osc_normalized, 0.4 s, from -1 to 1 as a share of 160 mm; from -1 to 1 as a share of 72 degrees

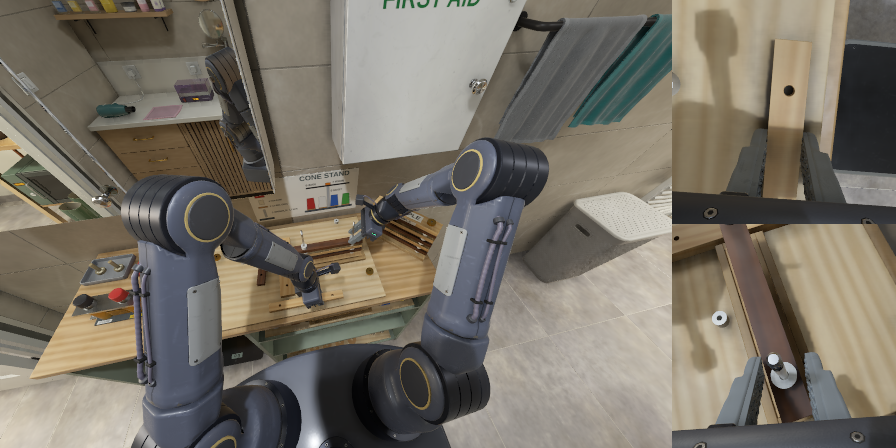R 499 -168 123, 14 55 -82, 97 -25 0, 32. L 344 -23 34, 0 -21 -98, -100 0 0, 25. Base. Camera 49 -17 743, 63 -13 -76, -20 -98 0

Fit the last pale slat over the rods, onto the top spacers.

[-0.085, -0.192, 0.131, 0.000, 0.000, 0.000, 0.42, 0.173, -0.169, 0.422, 0.000, 0.000, 0.000, 0.69, 0.000, 0.000, 0.000]
